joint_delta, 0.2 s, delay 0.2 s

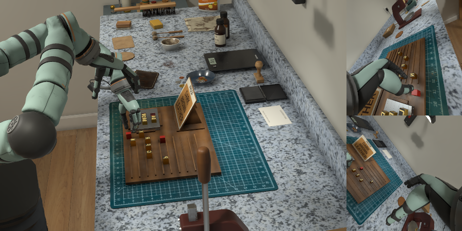R joints 115 84 -60 120 134 -115 103, 419 -206 326, 0 0 -100, 100 0 0, 81, tips 13 -10 103, 18 89 104, 3 90 105. L joints 90 59 -80 107 107 -53 23, 484 59 63, -9 -3 -100, -51 86 2, 10, tips 13 -23 105, 13 -55 105, 5 -36 62. Torso joints 237. Base. Camera 261 -1457 952, 20 85 -49, 96 -27 -6

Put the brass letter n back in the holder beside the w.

L553482448558306473857499t500500500i500500500m500500500 B500500500
